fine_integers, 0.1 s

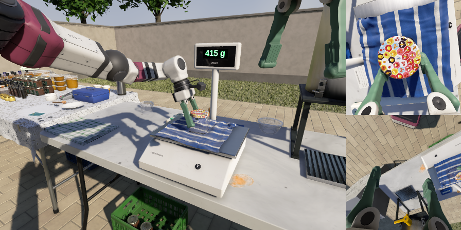R 521 72 387, 0 0 -100, 0 100 0, 100. L 524 475 147, 28 -25 -93, -67 -74 0, 69. Camera 279 -155 415, 23 91 -35, 97 -25 -2
52140,7164,38685,-9,31408,1,10000,52369,47460,14750,27620,-10597,5307,6946

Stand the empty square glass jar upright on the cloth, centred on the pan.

52201,7218,38658,-5,31413,-4,10000,52427,47450,14606,27625,-10592,5263,9933
